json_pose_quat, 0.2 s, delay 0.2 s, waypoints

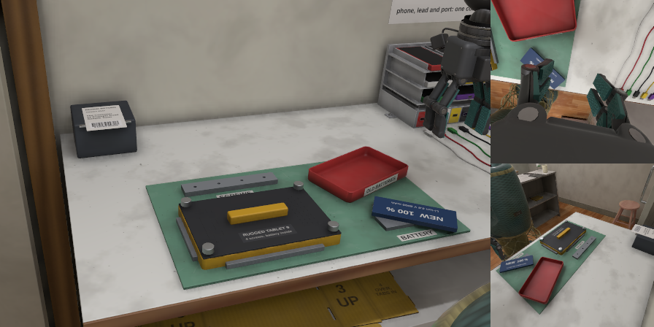R 636 -351 158, 0 0 -100, -9 -100 0, 73. Camera -31 285 513, 82 -31 -47, -33 -94 5
{"arm": {"position": [0.636, -0.351, 0.158], "rotation": [0.001, -0.999, 0.047, 0.000], "gripper": 0.073}}

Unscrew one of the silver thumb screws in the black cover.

{"arm": {"position": [0.602, -0.234, 0.158], "rotation": [-0.002, -0.961, 0.276, 0.000], "gripper": 0.049}}
